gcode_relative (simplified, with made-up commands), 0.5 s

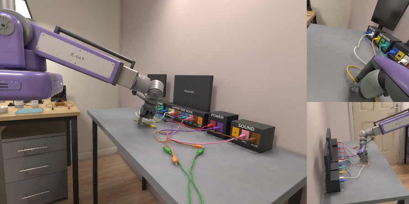R 516 84 21, -32 18 -93, 49 87 0, 0, tips 18 42 122, 17 52 120, 7 33 71, -8 29 64, -17 31 56. Base. Camera 285 -716 248, 35 93 -14, 94 -34 5

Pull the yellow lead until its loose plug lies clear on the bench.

G91 G1 X-14.9 Y-17.0 Z-1.5
